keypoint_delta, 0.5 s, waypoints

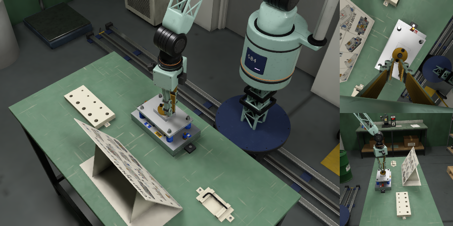R -12 1045 950, -1 100 0, 46 1 89, 17. Base. Camera 1198, -1 75 66, 100 1 0

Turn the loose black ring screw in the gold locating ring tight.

R500500502512500513492500487 B500500500
